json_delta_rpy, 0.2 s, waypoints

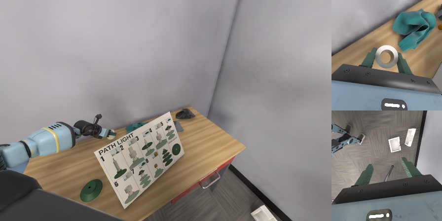R 304 -467 1031, 1 -1 -100, 76 -65 1, 80. L 547 529 885, 62 -6 -79, -8 -100 1, 55. Base. Head 14 34. Camera 112 22 1452, 80 20 -57, 25 -97 0

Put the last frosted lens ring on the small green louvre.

{"right": {"position": {"x": -0.6, "y": 0.0, "z": 0.2}}, "left": {"position": {"x": -25.0, "y": 4.1, "z": 30.5}, "rotation": {"roll": -0.1, "pitch": 0.1, "yaw": -0.1}, "grip": 0.46}, "base": {"forward": -0.2, "left": 0.1, "turn_left": 0.0}}
